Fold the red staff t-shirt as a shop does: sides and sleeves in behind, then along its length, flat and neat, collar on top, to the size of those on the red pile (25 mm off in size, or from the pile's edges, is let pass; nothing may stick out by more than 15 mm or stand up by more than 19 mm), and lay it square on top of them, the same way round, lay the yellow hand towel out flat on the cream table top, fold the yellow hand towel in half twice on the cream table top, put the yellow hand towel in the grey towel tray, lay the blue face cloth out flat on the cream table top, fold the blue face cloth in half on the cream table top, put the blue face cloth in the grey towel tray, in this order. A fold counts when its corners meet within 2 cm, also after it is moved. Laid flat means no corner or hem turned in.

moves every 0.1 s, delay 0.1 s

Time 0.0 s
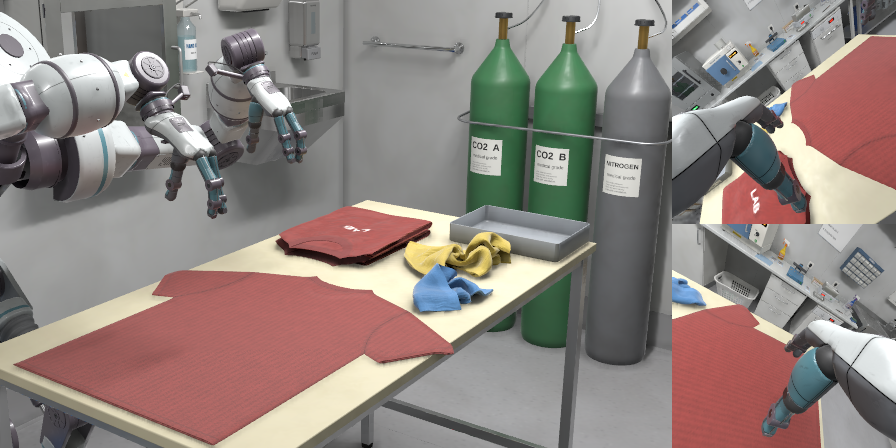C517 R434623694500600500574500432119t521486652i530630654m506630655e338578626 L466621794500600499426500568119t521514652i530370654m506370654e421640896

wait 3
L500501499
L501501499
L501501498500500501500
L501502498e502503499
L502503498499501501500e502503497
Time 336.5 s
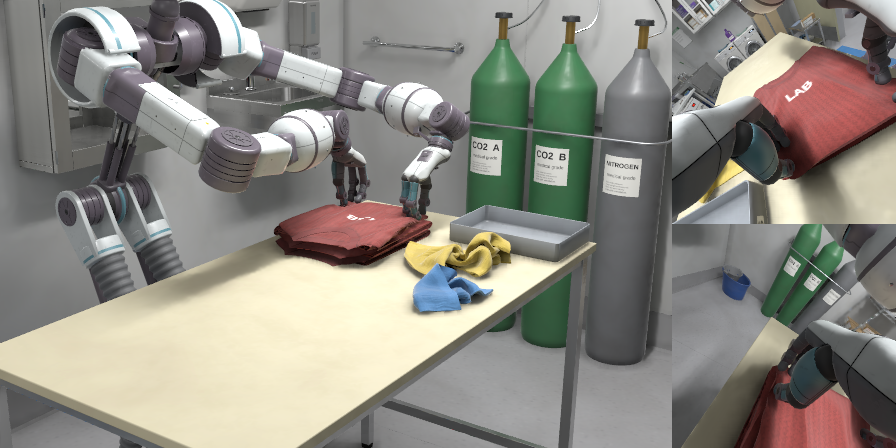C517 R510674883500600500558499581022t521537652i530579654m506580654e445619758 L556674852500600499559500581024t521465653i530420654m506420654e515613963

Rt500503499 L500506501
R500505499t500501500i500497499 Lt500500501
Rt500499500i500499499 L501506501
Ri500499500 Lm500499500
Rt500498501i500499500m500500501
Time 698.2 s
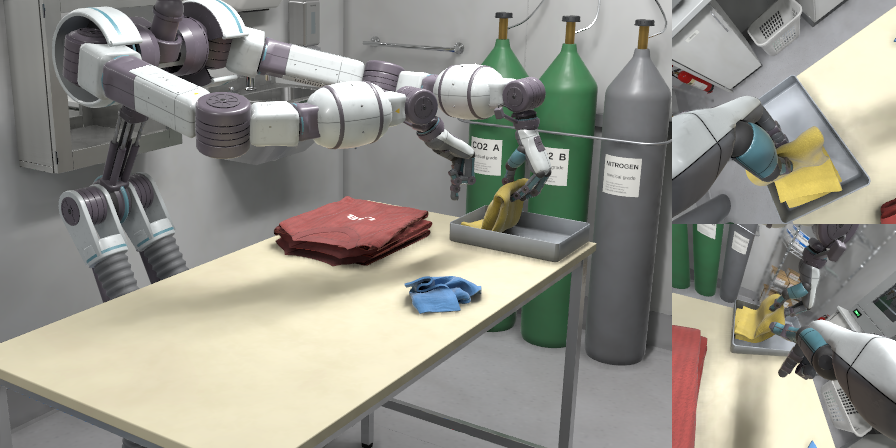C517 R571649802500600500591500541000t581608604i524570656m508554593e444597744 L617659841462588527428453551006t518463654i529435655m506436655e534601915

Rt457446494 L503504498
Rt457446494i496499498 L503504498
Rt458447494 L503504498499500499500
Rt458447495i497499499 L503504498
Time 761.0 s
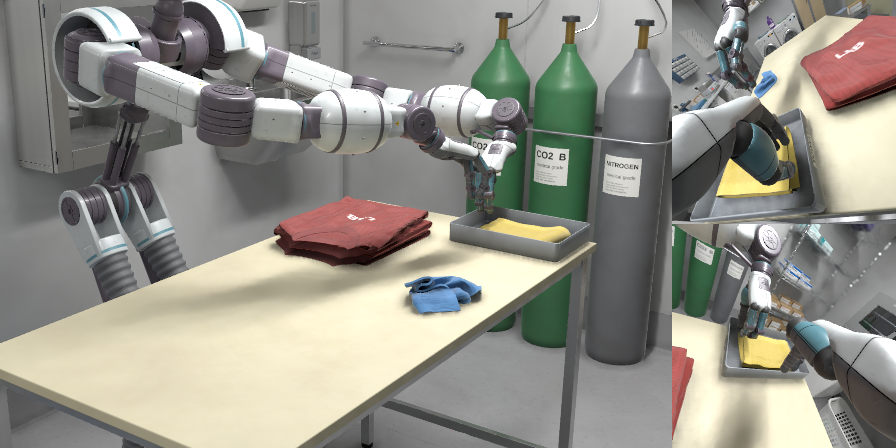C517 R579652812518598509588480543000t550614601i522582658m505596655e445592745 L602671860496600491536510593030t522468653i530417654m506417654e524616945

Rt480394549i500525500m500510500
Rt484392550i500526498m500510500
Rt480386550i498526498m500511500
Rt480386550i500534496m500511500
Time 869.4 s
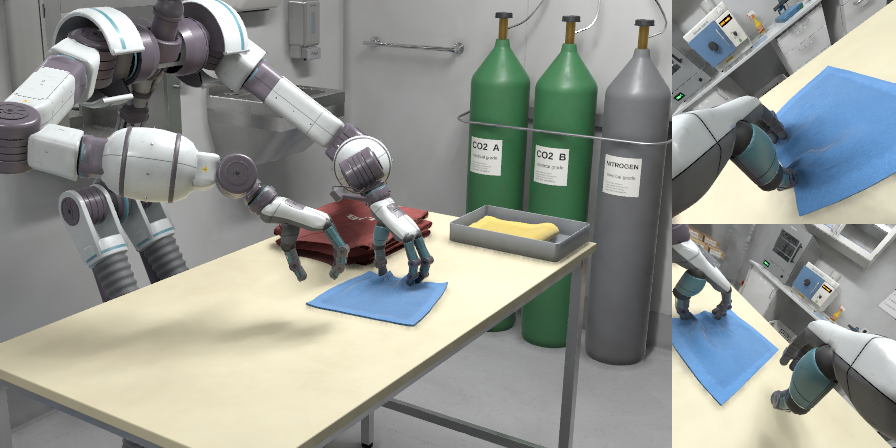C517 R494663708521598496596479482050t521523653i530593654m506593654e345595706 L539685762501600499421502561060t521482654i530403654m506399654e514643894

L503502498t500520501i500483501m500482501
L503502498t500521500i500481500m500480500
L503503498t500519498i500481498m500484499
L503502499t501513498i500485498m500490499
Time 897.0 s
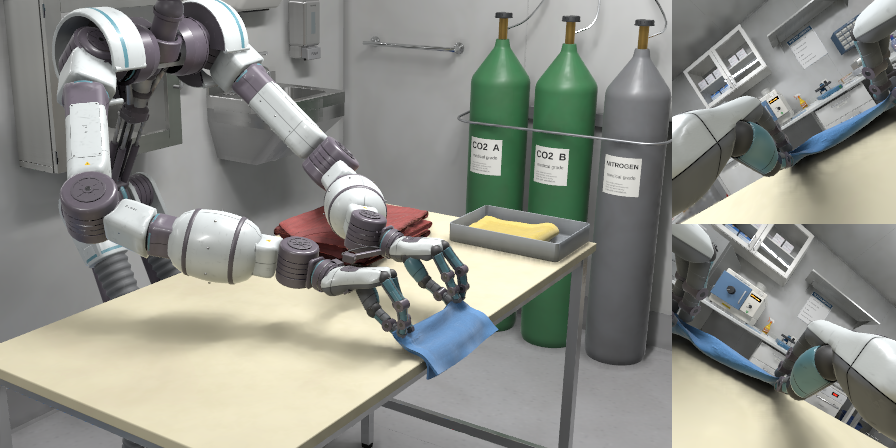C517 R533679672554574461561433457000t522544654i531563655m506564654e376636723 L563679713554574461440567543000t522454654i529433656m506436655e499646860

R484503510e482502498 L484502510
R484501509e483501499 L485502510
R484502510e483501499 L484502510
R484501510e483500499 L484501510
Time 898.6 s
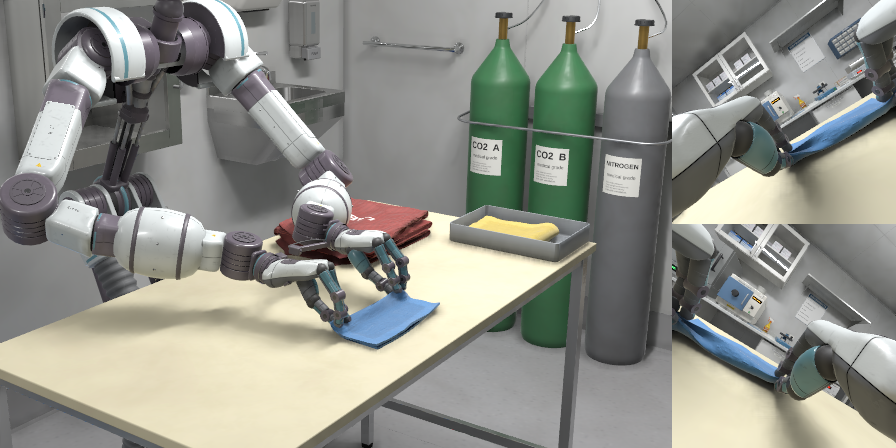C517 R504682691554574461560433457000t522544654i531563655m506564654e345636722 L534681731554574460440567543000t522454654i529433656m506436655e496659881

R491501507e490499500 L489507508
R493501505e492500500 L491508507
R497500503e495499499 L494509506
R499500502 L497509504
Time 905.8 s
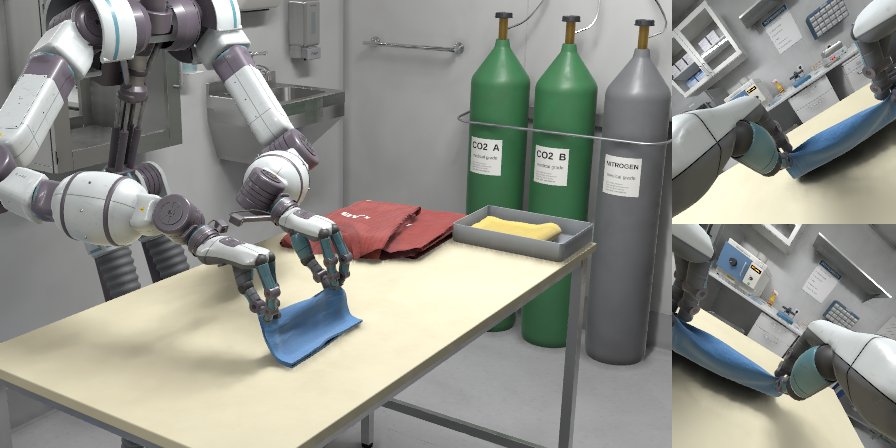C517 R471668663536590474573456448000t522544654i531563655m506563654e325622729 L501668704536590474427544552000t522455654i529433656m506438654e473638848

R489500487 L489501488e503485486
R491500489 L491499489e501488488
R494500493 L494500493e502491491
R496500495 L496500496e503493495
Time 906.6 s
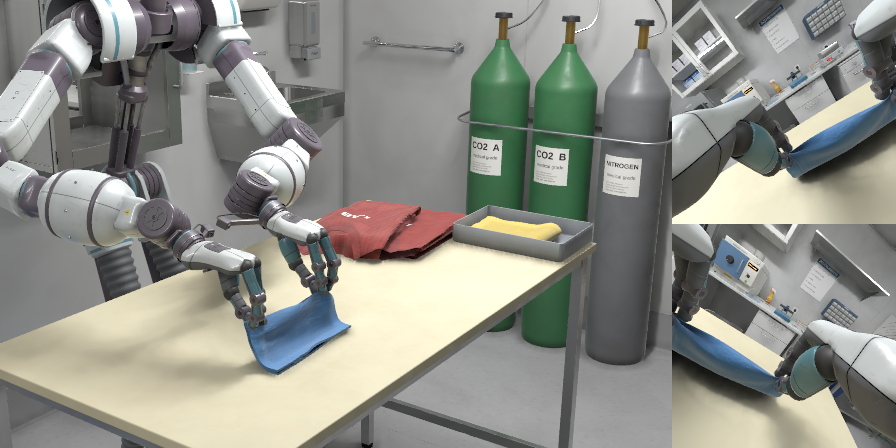C517 R466668657536590474573456448000t522544654i531563655m506563654e322617727 L496668698535590475427543552000t522455654i529433656m506438654e475629840

hold
hold
Le509491499
Le517481497
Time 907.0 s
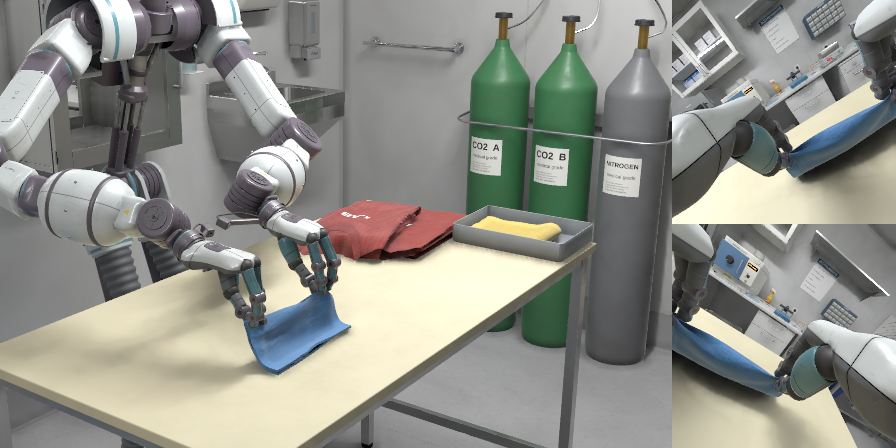C517 R466668657536590474573456448000t522544654i531563655m506563654e322617727 L496668698535590475427543552000t522455654i529433656m506438654e475629840

L501500500e519477496
Le517476495
Le516475495
Le514475494
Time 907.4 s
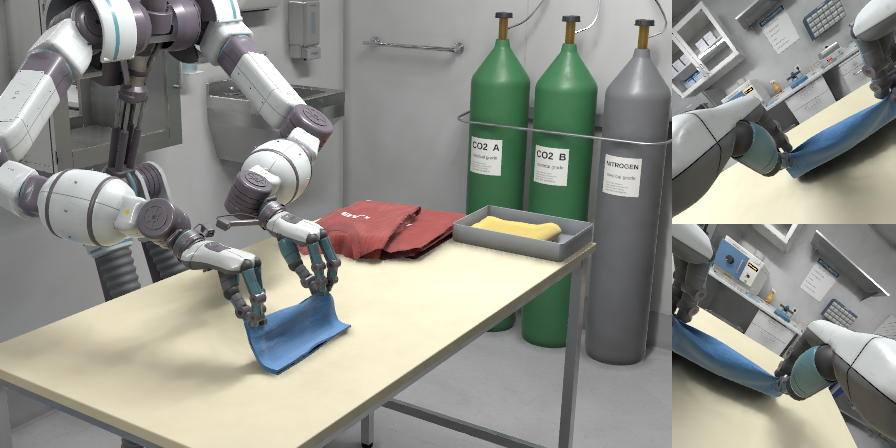C517 R466668657536590474573456448000t522544654i531563655m506563654e322617727 L496668698536590475427544552000t522455654i529433656m506438654e482621838

hold
hold
hold
R498501501 L498501501
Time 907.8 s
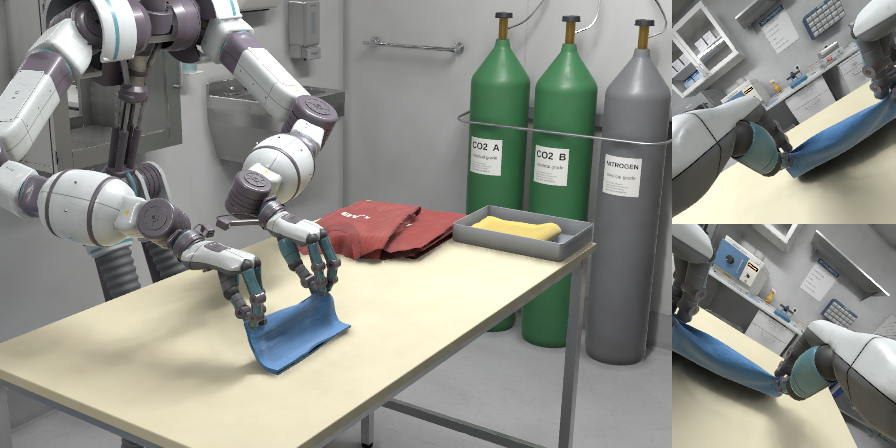C517 R466668657536590474573456448000t522544654i531563655m506563654e322617727 L496668698535590475427543552000t522455654i529433656m506438654e486614837

R496504503 L496505503499501499500e501501502
R493509505500500499500 L493509505e501504504
R491511506499500498500 L491510507499500498500e499507505
R489514508499500498500 L489513508498500498500e497510505
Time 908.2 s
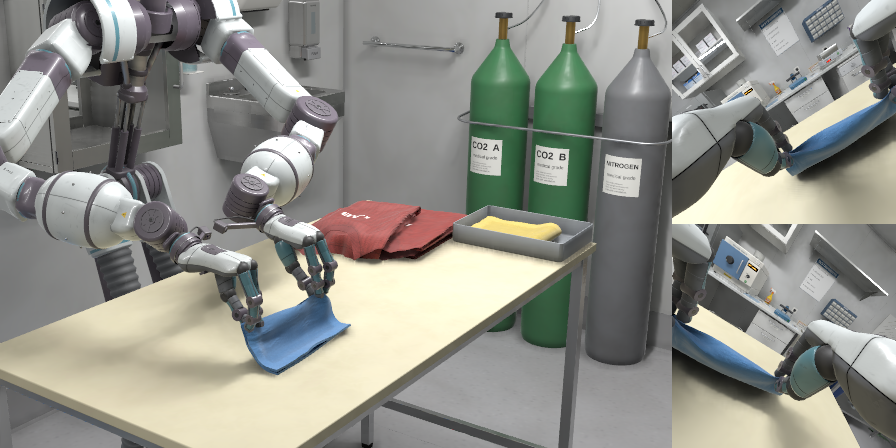C517 R464671659537589473572454448000t522544654i531563655m506563654e319619729 L493671699537589473428545552000t522455654i529433656m506438654e486616838

R488513508498500498500 L489513508498500497500e497510506
R488513507498500498500 L489513508499500498500e497509505
R489512507499500498500 L489512508499500498500e497508504
R491509507499500498500 L490509507498500498500
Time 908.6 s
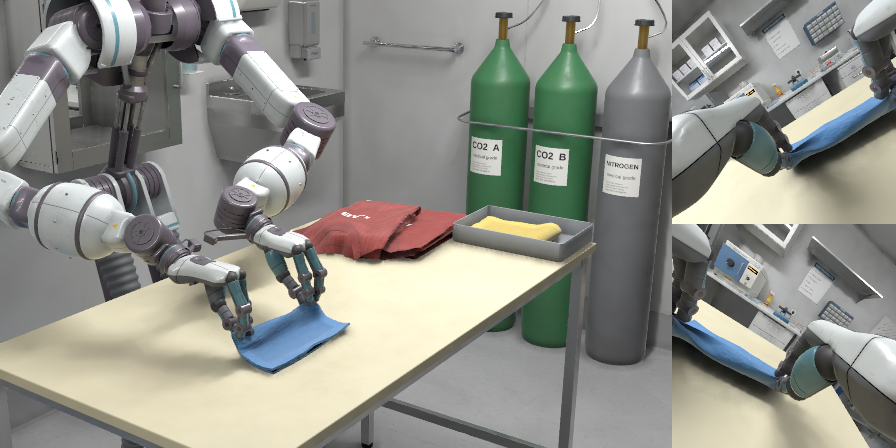C517 R459676662540587472571451449000t522544654i531563655m506563654e314624734 L489677703540587471429549551000t522455654i529433656m506438654e485620840

R491508507499500498500 L491508507499500498500
R491509507499500498500 L491508507499500498500
R491507506498500498500 L491507506499500498500
R492507506 L491507506499500498500
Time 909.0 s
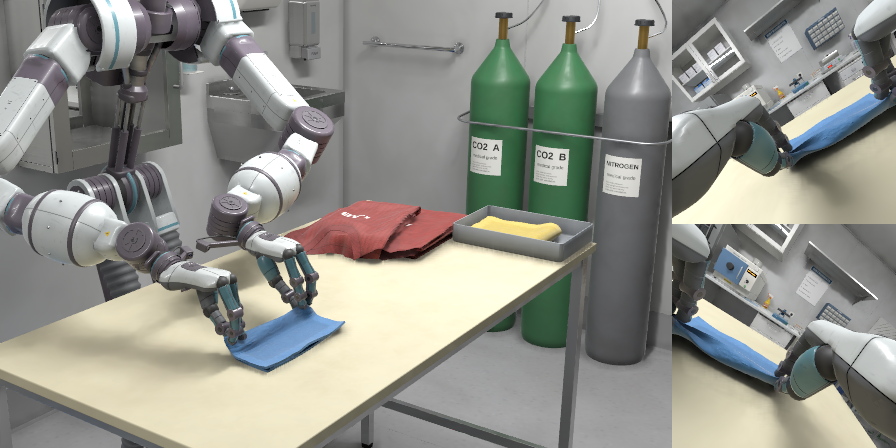C517 R455679664542586470569448450000t522544654i531563655m506563654e311627738 L485679705542585469431552550000t522455654i529433656m506438654e484623842

R492506506499500499500 L492505506e495511506
R494504504499500499500 L495504504499500499500e494513507
R496503503 L497504503e494511505
Le497506503
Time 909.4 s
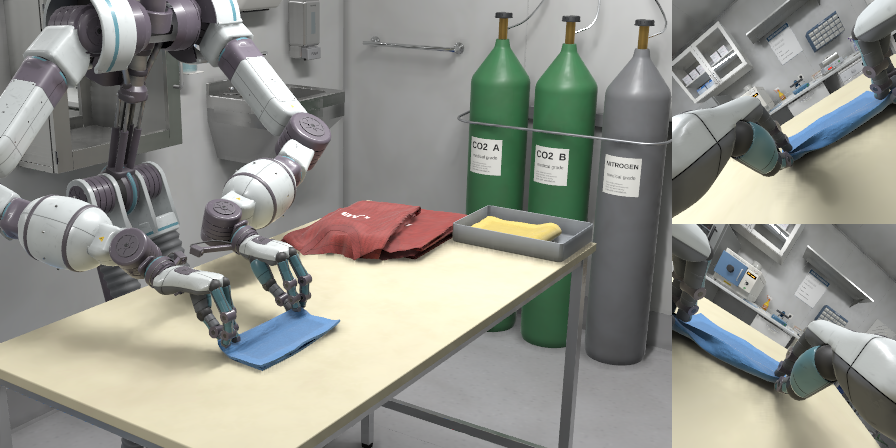C517 R452681666544584469569446451000t522544654i531563655m506563654e308631743 L482682707543584468432554549000t522455654i529433656m506438654e482627844

R500501500 L500500500
hold
hold
R501499499t502523493i499492497 L501499499m500503498
R502499499t501515495i499498499m500501499 Lt500489496i500509497m500497499
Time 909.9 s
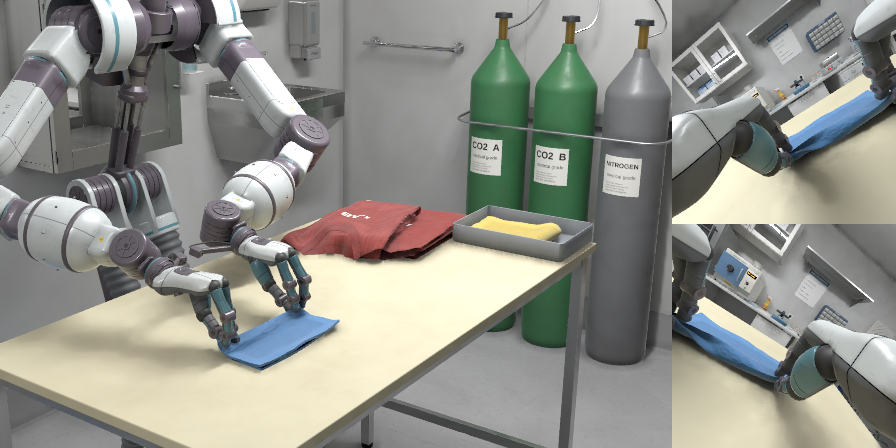C517 R452682667543584469569446451000t522544654i531563655m506563654e308631743 L482682708544584468432554549000t522455654i529433656m506438654e481629845

R502499498t500501498i499509500m500511500 L502499498t500502499i500495499m500487501
R502500498t500491499i499517501m500512500 L502499498t499511499i500486500m500481501
R502499499t500487500i499517500m500514500 L502499498t500513500i500484499m500482501
R502499499t500489500i500515499m500512500 L502499499t500511500m500490500
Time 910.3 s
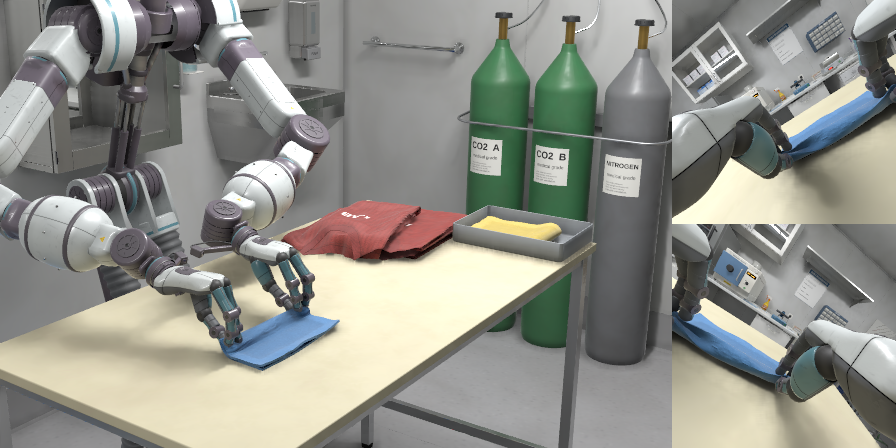C517 R453681666543585469569447451008t521543653i530571656m506572654e309631742 L483681707544584468432554549010t522458653i530428655m506426654e481628844

R502498499t500496500i500505499m500507501 L502499499t500504500i500496499m500497500
R502498498 L502499499
R502499498i500499500 L502499498
R502499498i500499500 L502499498
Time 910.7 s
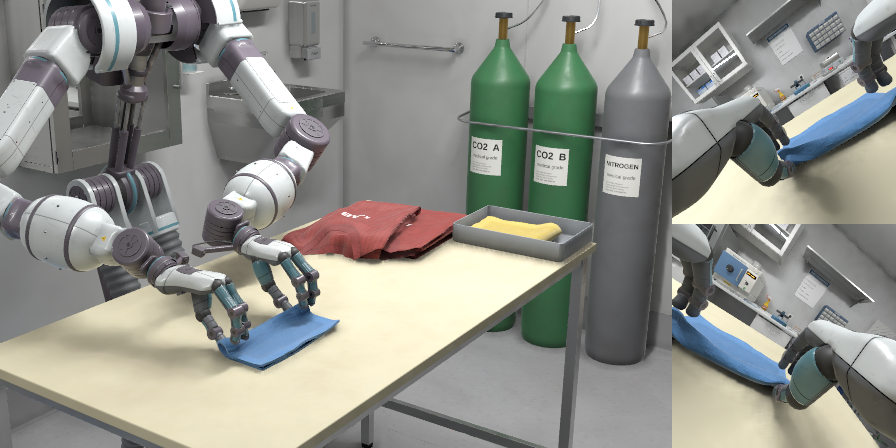C517 R454681665543585469569447451030t521533653i530584655m506583655e310631742 L484681706544584468432554549030t521467653i530417654m506417654e481628844

L501499499m500499500
Lt500496500i500502500m500501500
Lt501492499i500504499m500502500
Lt501491498i500505498m500503499
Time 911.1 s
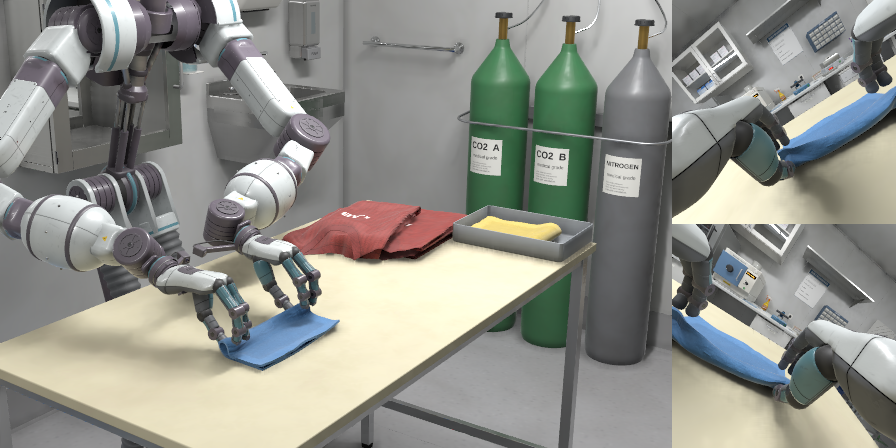C517 R454681665543585469569447451030t521533653i530583655m506583655e310630741 L484681706544584468432554549029t521466653i530418654m506417654e481628844

Lt500495499i500504500
Lt499500500i500500501m500501500
Lt499503501m500500501
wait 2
R499500501 L499500501m500501500
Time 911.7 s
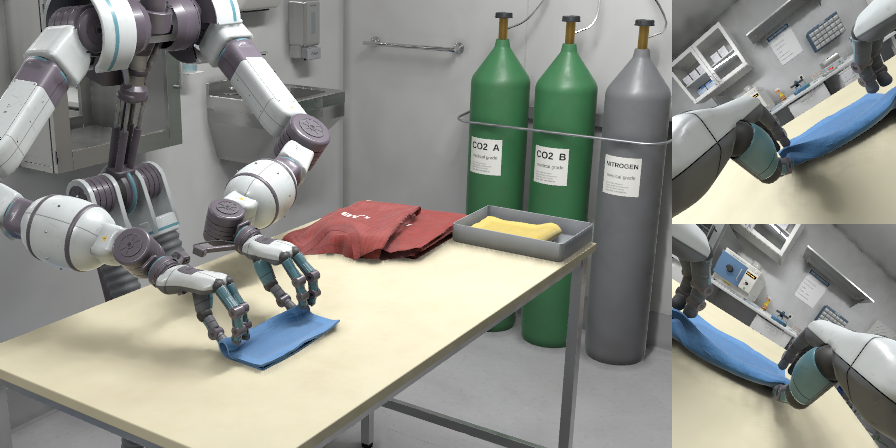C517 R454681665543585469569447451029t521533653i530583655m506583655e310630741 L484681706544584468432554549021t521462652i530421654m506419654e481628844

R497500503 L497500502t500501500
R494500505 L494500505
R491499506 L491499507i500499500
R489499507 L489499508
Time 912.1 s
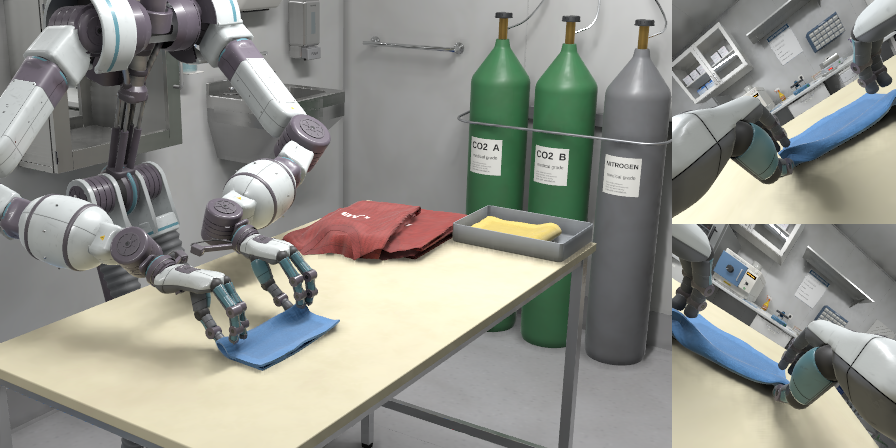C517 R453680666543584469569446451029t521533653i530583655m506583655e309631742 L482681707544584468432554549021t521462652i530421654m506420654e481628845

R488499508 L488499508t500501500e501502503
R488499509 L488500509t500504501i500497500m500498500e501501503
R488499509 L489499508m500497500
R489499508 L490499508
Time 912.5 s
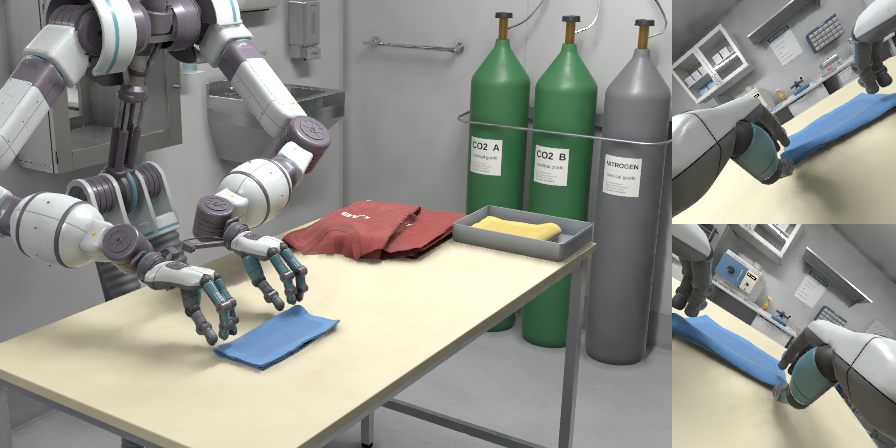C517 R447680671544584469569446451029t521533653i530583655m506583655e302630746 L477680711544584468432554549026t521465653i530418654m506418654e481630847

R491499506 L491499507
R493497505 L492497506
R493496505501500501500 L493495505501500501500
R493492504502500502500 L493492504502500503500
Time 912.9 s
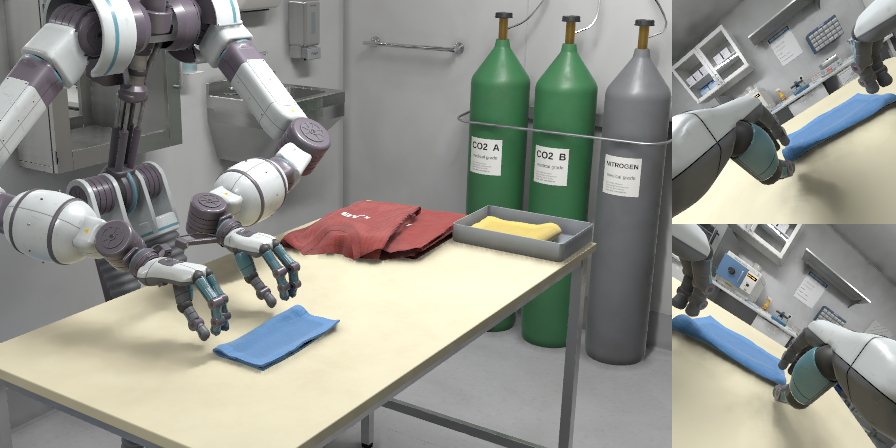C517 R443679673543585469569447451029t521533653i530583655m506583655e299630747 L473679714543584468432554549028t521466653i530418654m506417654e481631848

R494489504503500504500 L494490504503500504500
R495488504503500505500 L495488503504500505500e505494498
R496487503504500505500 L496487503504499505500e505493497
R498487502504500505500e497468479 L498486502504499505500
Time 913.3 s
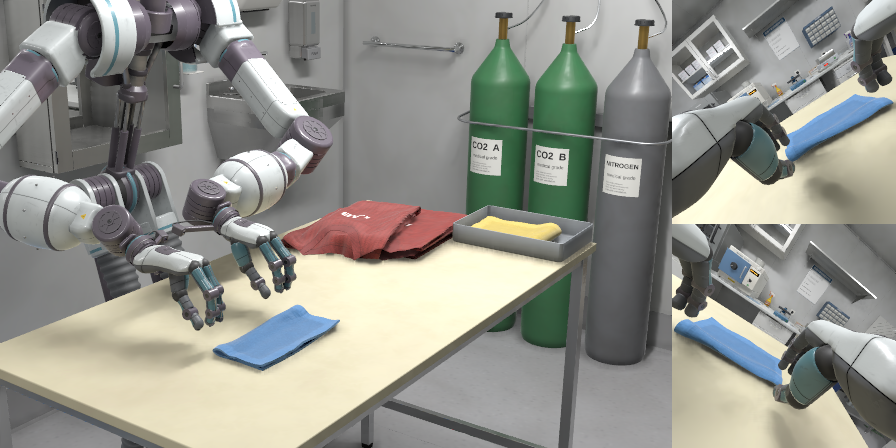C517 R441674675538588472571453449029t521533653i530583655m506583655e295622743 L471675716538588472429547552028t521466653i530418654m506417654e483630848

R499486501504500505500e500468479 L499487501505500505500
R501486499504500505500e503471480 L501487499505500506500
R503486498505499506500e507472480 L503486497504500507500
R505484496505500507500e511473479 L505484496505500507500
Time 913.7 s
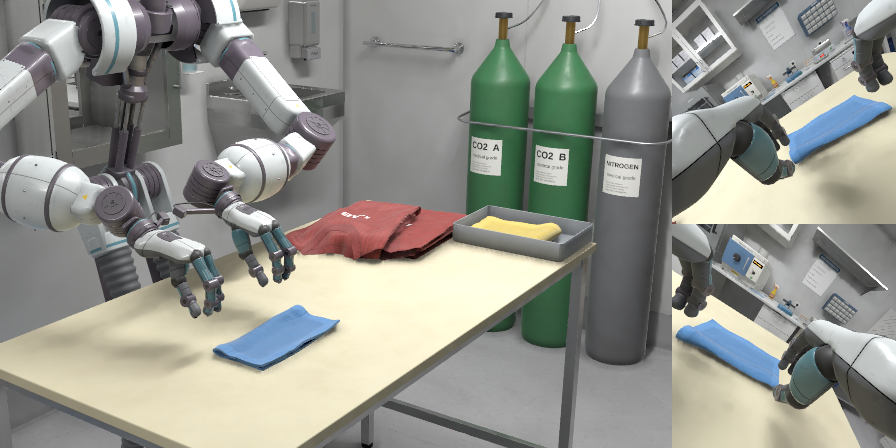C517 R440669675531592478575461446029t521533653i530583655m506583655e295609735 L470669716531593478425538554028t521466653i530418654m506417654e484627847

R507481494505500508500e514476481 L508481494505500507500
R508484494506500508500e516482484 L508484494506500508500e509481491
R509483493506500508500e517488486 L509484494506500508500e513473489
R508486494506500507500 L508486494505500507500e512474490
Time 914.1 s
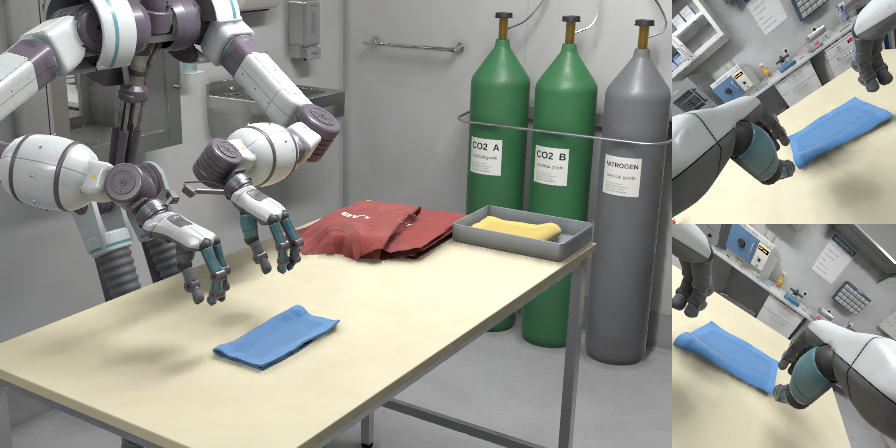C517 R443662673521597485578475443029t521533653i530583655m506583655e300600727 L473662714520597486421525556028t521466653i530418654m506417654e487621844

R507486494505500506500 L508487495504500506500e509478492
R505490496503500504500 L506490496503500504500e507483494
R504493498502500503500 L503493498502500503500e506487495
L501497499e504492498
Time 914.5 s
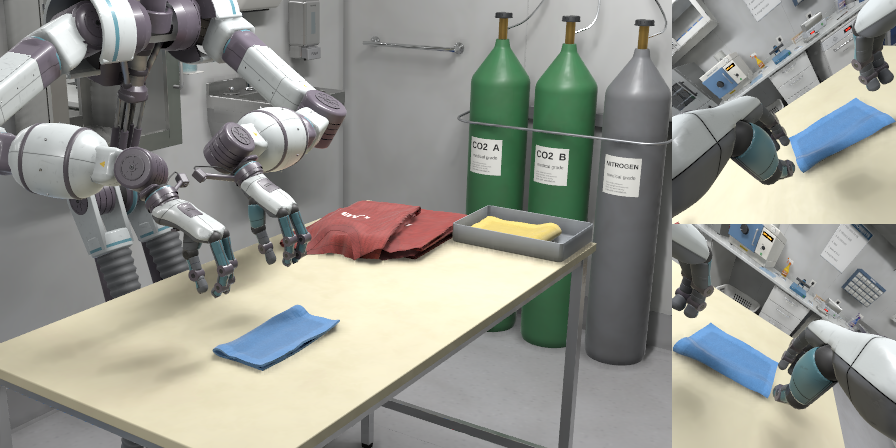C517 R445657671513599491580485442029t521533653i530583655m506583655e307598723 L475657712512599491420515558028t521466653i530418654m506417654e491612840

hold
hold
hold
R501499502500499500500t500499500i500501500m500501500 L502498503t500502500i500498500m500499500
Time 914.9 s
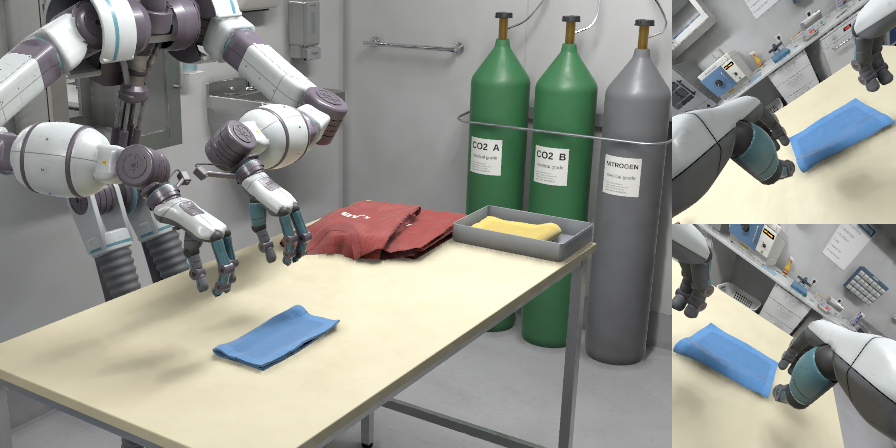C517 R445657671512599492580486442029t521533653i530583655m506583655e308598723 L475657712511599492420514558028t521466653i530418654m506417654e492610840

R503497505t500495500i500505500m500505500 L504496506500501500500t500505500i500495500m500495500
R506495510t500492500i500508500m500508500 L507494512t500509500i500492500m500492500
R508493514500499500500t500490500i500510500m500510500 L509492517501501501500t500511500i500490500m500490500
R510491518500498501500t500489500i500511500m500510500 L513490522501502501500t500511500i500489500m500489500
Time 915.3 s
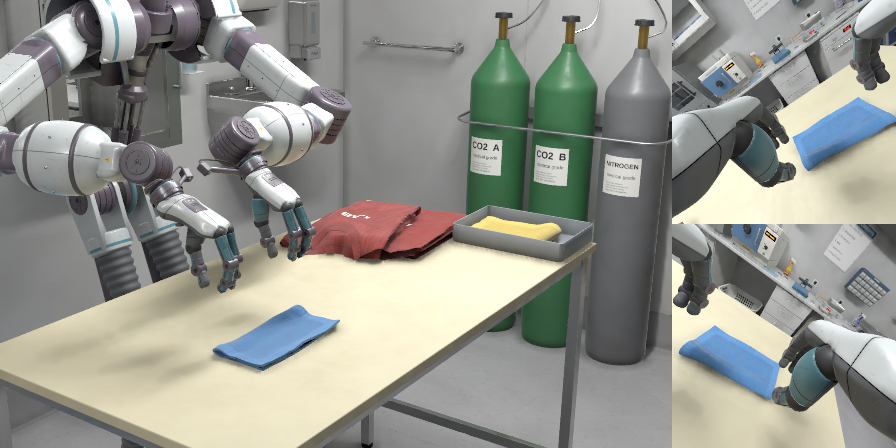C517 R447655674512599492581486443042t521527653i530589655m506589655e308599723 L478655716511599492420514558041t521473653i530411654m506411654e494610842

R512489521501498501500 L515488526e522495524
R514488524501498501500 L518487530501502501500e524494528
R515487526501497501500 L519486532501503501500e524494532
R516487529501497501500 L520485535501504501500e524494535
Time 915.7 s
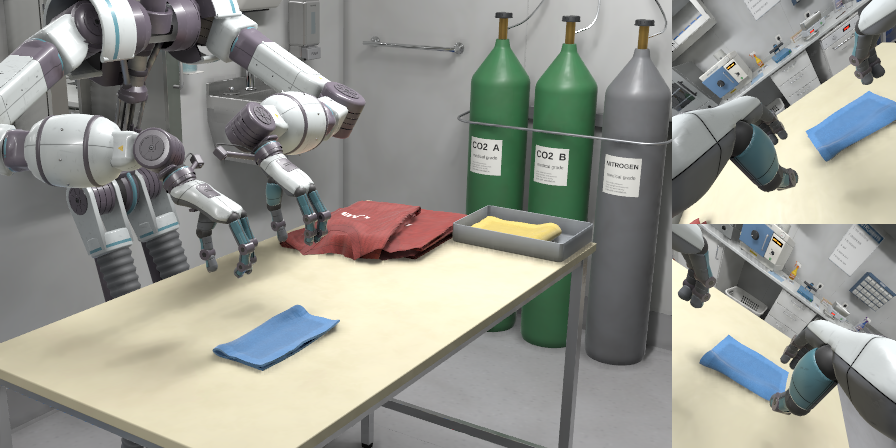C517 R452650684511599493583487446059t521518653i530598655m506598655e311600722 L484650728510599492422513561059t521482653i530402654m506402654e503608853

R516488531501497501500 L521485537501504501500e524493538
R517488532500496501500 L522486538501503502500e523493539
R517487532500496501500 L523485539502503501500e521491541
R518489532501496501500 L523487539502503501500e519491542
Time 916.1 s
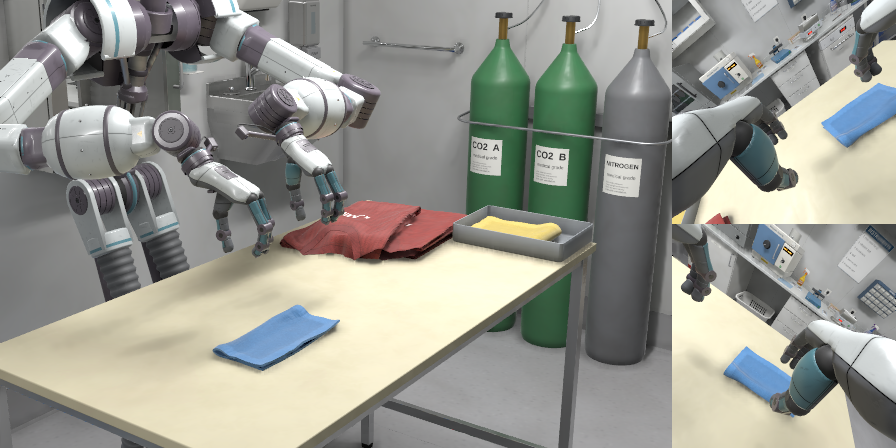C517 R459645697510599494586488450060t521518653i530598655m506598655e316603722 L493643744509599492425512565059t521482653i530402654m506402654e514605869

R517489531501496501500 L522488539501504501500e518491543
R517493532501496502500 L521492538501504502500e516493543
R516494531501496502500 L521493536502504502500e513492542
R516494530501496501500 L520493535502504501500e510491541
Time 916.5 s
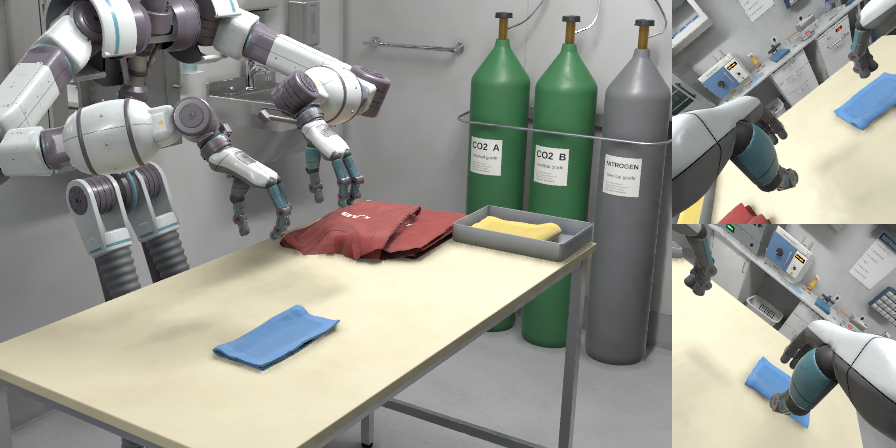C517 R467641713508600496589491456060t521518653i530598655m506598655e326608721 L504638763507600494430509570060t521482653i530402654m506402654e523601893

R515496529501495501500 L519495535501504501500e508491542
R515499531500494501500 L520499536501504501500e507492545
R516498533500494501500 L521498538501505501500e506491546
R516498536501493501500 L522498540501506501500e504489549
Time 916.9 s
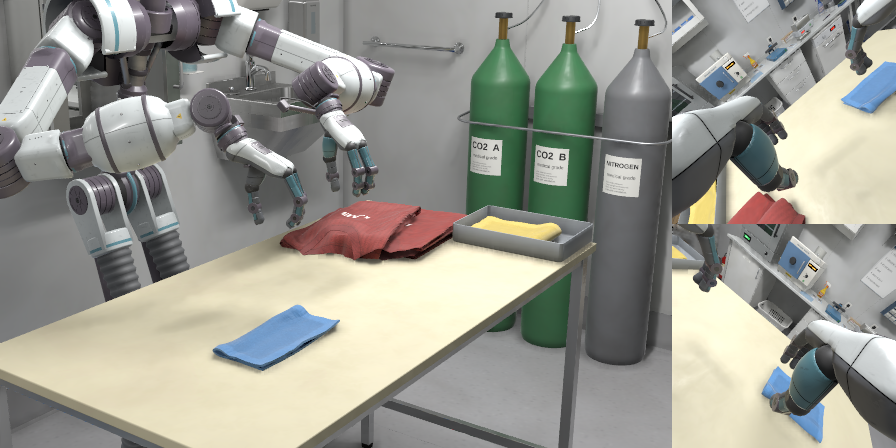C517 R474639726507600497593492463060t521518653i530598655m506598655e334613722 L512637779505600495435508575060t521482653i530402654m506402654e526597912

R517498538501492501500 L523498541501506501500e502487551
R517497538500491501500 L523497542501506502500
R516499539500490502500 L523499543502506502500
R516499539501490502500 L523499543502507501500
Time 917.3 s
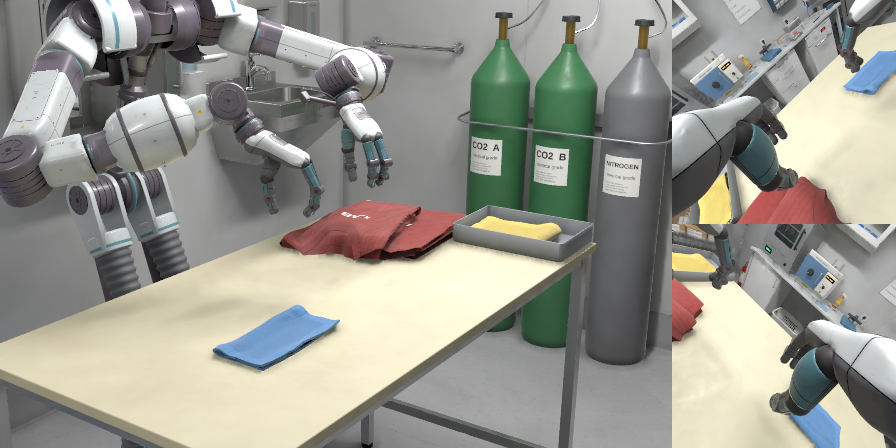C517 R480639741506600498596494474060t521518653i530598655m506598655e342616723 L521636795504600496441506580060t521482653i530402654m506402654e526593929

R517498539501490501500 L524498543501507501500e493482550
R517499539500490501500 L523499543501507501500e491480548
R517499540500490502500 L523499542501507501500e489481545
R516498539501490502500 L522498541501507501500
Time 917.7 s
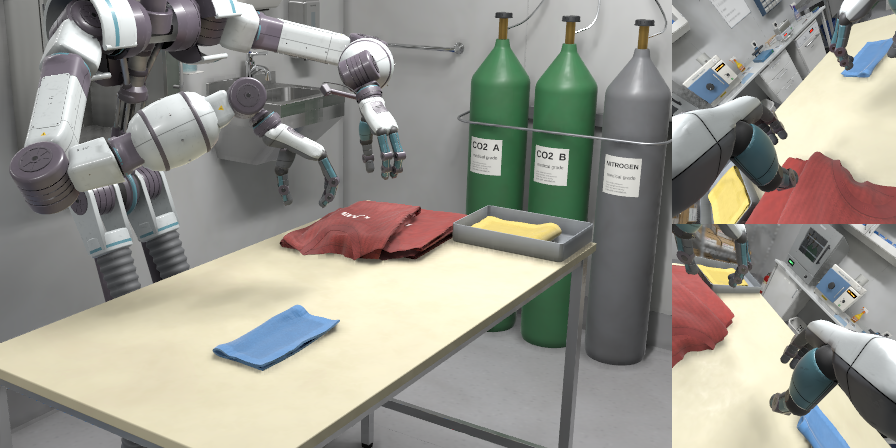C517 R487638758504600499599496489060t521518653i530598655m506598655e355620725 L530635814503600497450504586060t521482653i530402654m506402654e523586951

R515500537501490502500 L522500540502507502500
R514499534500491501500 L520499538502506502500
R513499532500491501500 L519499535501506501500
R512499529501492501500 L517499531501505501500
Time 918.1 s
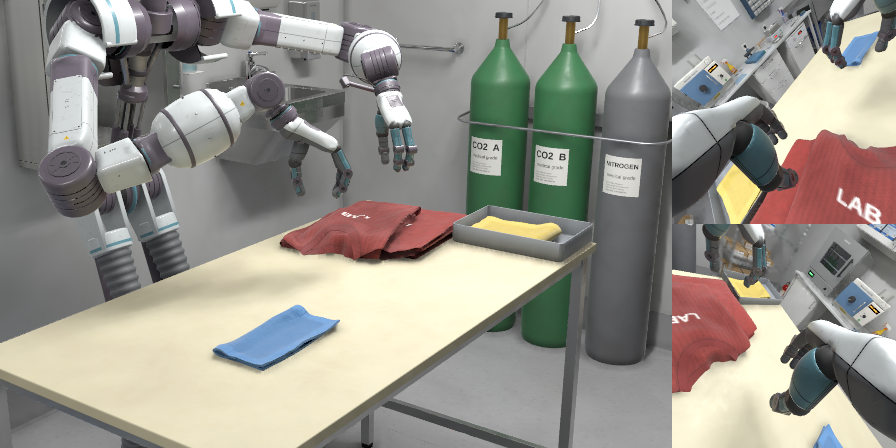C517 R493638774502600499600498503060t521518653i530598655m506598655e368623728 L539635831501600499459501591060t521482653i530402654m506402654e517579968

R511499526501493501500e520500505 L515500527501505501500
R509499521500494500500 L512500523501504500500
R507500517500495500500 L510500519501503500500
R504501512501496501500 L507500513
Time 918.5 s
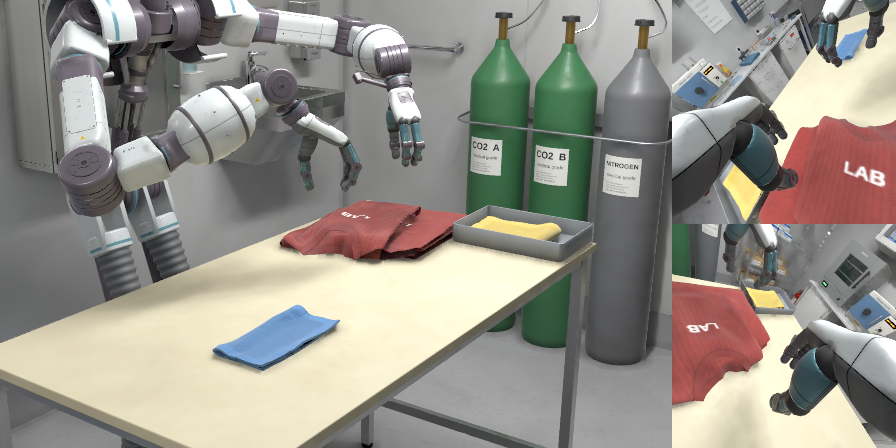C517 R498637785501600500599499513060t521518653i530598655m506598655e377623730 L545635842501600500465500594060t521482653i530402654m506402654e512575977

R503500507 L505499508500501501500
R502500504500499500500 L502500503500501500500
hold
hold
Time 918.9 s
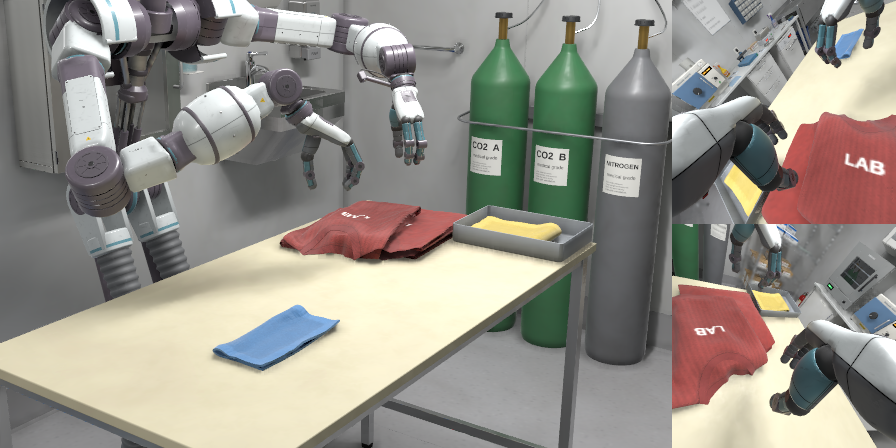C517 R499638788500600500599500516060t521518653i530598655m506598655e380624732 L547635845500600500467500594060t521482653i530402654m506402654e511574980

hold
R503501504t500505500i500496500m500496500 L500502502500501500500t500494500i500503500m500503500
R508503509500499500500t500508500i500493500m500492500 L501505505500502500500t500490500i500507500m500507500
R515506516t500511500i500490500m500489500 L502509508500504500500t500488500i500510500m500510500
R522509521500498499500t500510500i500494500m500494500 L502511511500505501500t500496500i500511500m500510500
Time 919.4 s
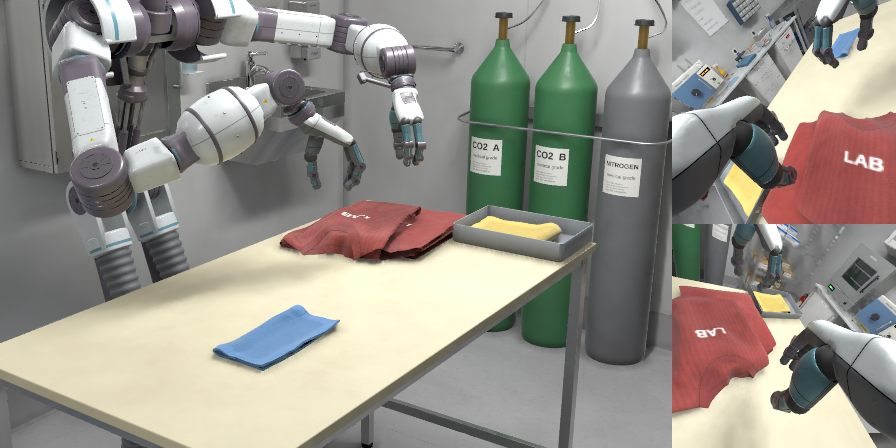C517 R501638790500600500599500517048t521524653i530593655m506592655e382625733 L547636847500600500469500595047t521475653i530407654m506407654e510574981

R526512526500498499500t500503500i500494500m500494500 L502515513499506501500t500497500i500504500m500505500
R529513530500498499500t500503500i500495500 L502517514499507500500t500497500i500504500m500504500
R530514532500498499500t500502499i500496499m500497499 L503519515499507500500t501496499i500501500m500501500
R530515532500497499500t500501500i500498500 L503519516499507500500t500499500i500500501
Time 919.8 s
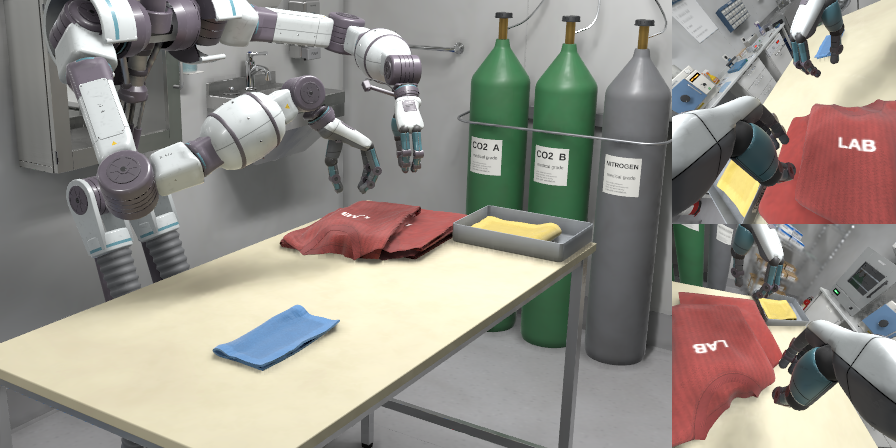C517 R513643802501600500598499520034t521530653i530585655m506584655e393628740 L548642852500600499479501598034t521469653i530415654m506415654e508574984

R529516530t500501500 L502520516500507500500t500499500i500501500
R527517528500498499500m500501500 L502520514500506500500t500494499i500504499m500502500
R524517523500498499500 L501520512500505500500t500499500i500501500m500501500e498499503
R520516519e515503514 L501518510499504500500t500502500
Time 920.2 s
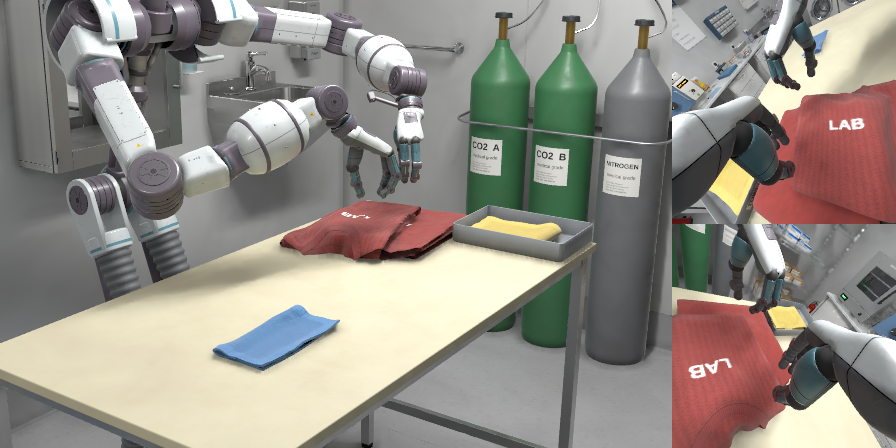C517 R525651815501600500597499524032t521532653i530584655m506584654e406631750 L549651859500600499488501599028t522465653i530417654m506416654e506574987

R514515513500499499500 L501517507499503500500
R509515508 L499517505500502500500
R505517504 L499516503
R503516502 L499515502
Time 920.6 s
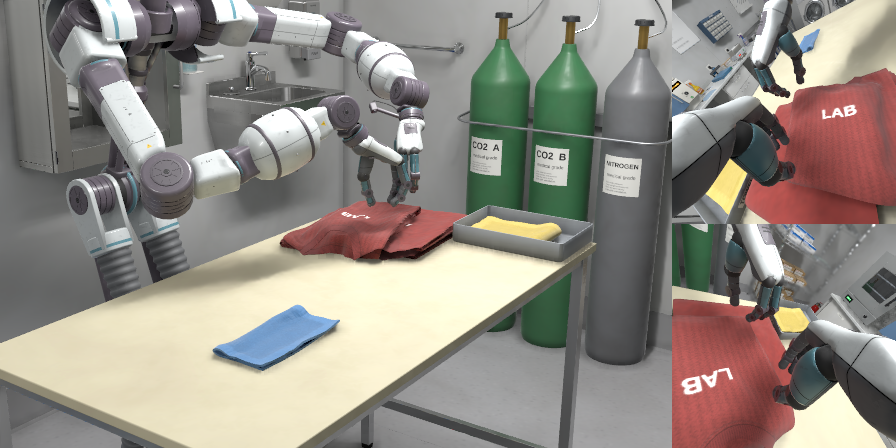C517 R531658820501600500597499525032t521532653i530584655m506585654e411633755 L549659862500600498492502600032t521469653i530416655m506416654e505575987

R502517501 L499515501
R502518501 L499516501
R502516501 L499515501
R501514501 L499513501
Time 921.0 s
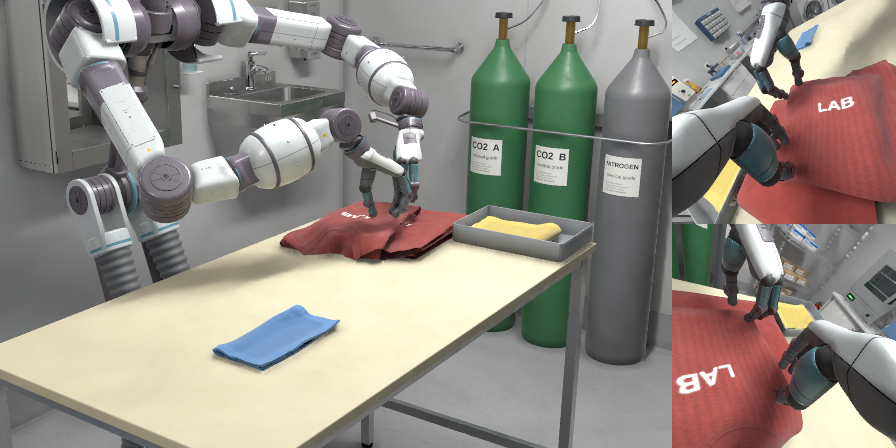C517 R532666821501600500597499525032t521532653i530584655m506585654e409636758 L549666862500600498492502600032t521469653i530416655m506416654e505577987

R501510500 L500509501
R501507500 L500506501
R500503500
hold
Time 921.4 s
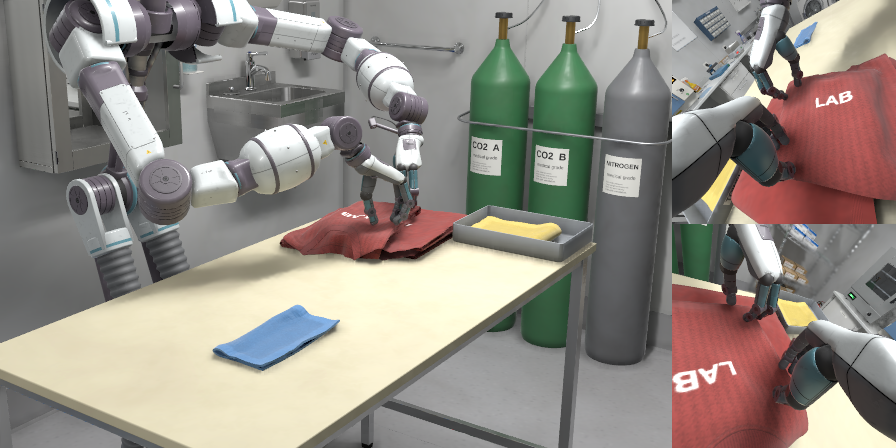C517 R532669821501600500597498525032t521532653i530584655m506585654e409637759 L549669863500600498492502600032t521469653i530416655m506416654e505578986

R500500500
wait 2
L500501500
R500500500 L500502500
R500501500
